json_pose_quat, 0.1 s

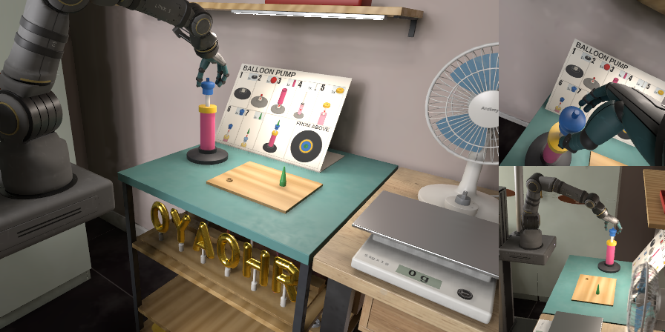R 545 -61 1118, 6 36 -93, 98 -18 -1, 56, tips 14 4 105, 17 75 106, 3 72 105. Base. Camera -267 -778 1300, 76 53 -38, 58 -81 5
{"arm": {"position": [0.545, -0.061, 1.118], "rotation": [0.122, -0.753, -0.631, -0.141], "gripper": 0.056, "thumb": [0.014, 0.004, 0.105], "index": [0.017, 0.075, 0.106], "middle": [0.003, 0.072, 0.105]}, "base": [0.000, 0.000, 0.000]}

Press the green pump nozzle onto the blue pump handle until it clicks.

{"arm": {"position": [0.540, -0.088, 1.136], "rotation": [0.131, -0.770, -0.600, -0.172], "gripper": 0.062, "thumb": [0.013, 0.001, 0.104], "index": [0.017, 0.076, 0.105], "middle": [0.003, 0.076, 0.105]}}
